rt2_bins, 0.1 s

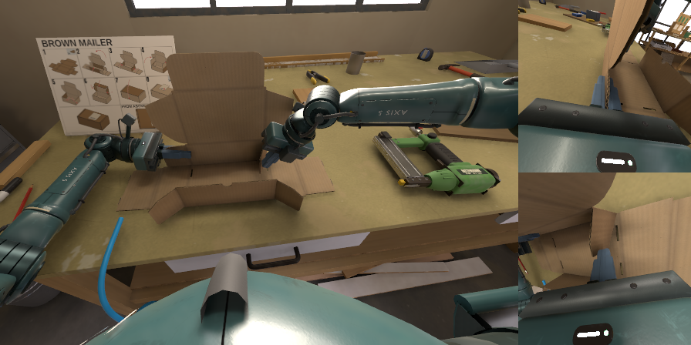R 491 -77 56, 26 43 -86, 6 -90 -43, 0. L 560 140 53, 0 -98 -17, -100 0 0, 3. Base. Head -7 46. Camera 109 -10 414, 69 -8 -72, -12 -99 0

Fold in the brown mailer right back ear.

0 116 121 140 124 132 128 255 128 128 128 128 128 128 255 128 128 128 128 128
